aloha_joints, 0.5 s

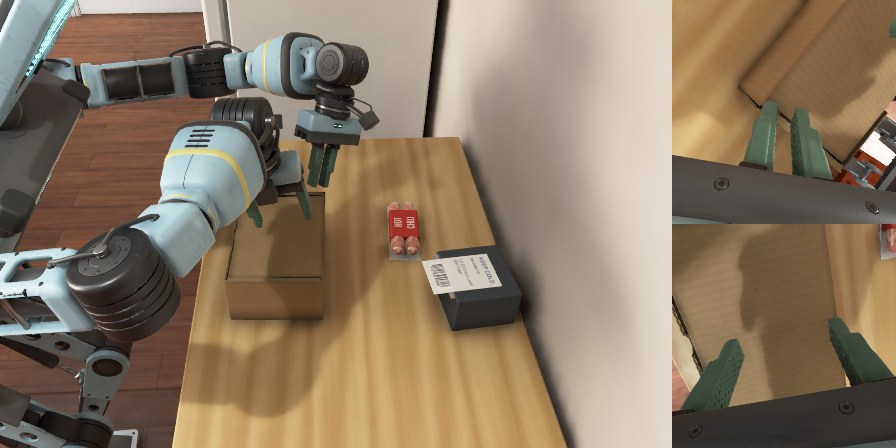R joints 140 18 -91 92 95 -82 -14, 550 -9 943, 21 15 -97, 98 -4 21, 74. L joints 121 19 -64 59 100 -104 -16, 613 104 929, -22 -37 -90, -83 -43 37, 14. Torso joints 297. Base. Camera 602 -808 1623, 4 75 -66, 100 -4 0
[2.104, 0.328, -1.126, 1.031, 1.746, -1.820, -0.275, 0.13, 2.439, 0.315, -1.592, 1.609, 1.666, -1.424, -0.239, 0.67, 0.297, 0.000, 0.000, 0.000]

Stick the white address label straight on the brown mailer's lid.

[2.143, 0.423, -1.172, 1.291, 1.643, -1.811, -0.541, 0.13, 2.452, 0.396, -1.717, 1.592, 1.250, -1.188, -0.307, 0.67, 0.298, 0.000, 0.000, 0.000]
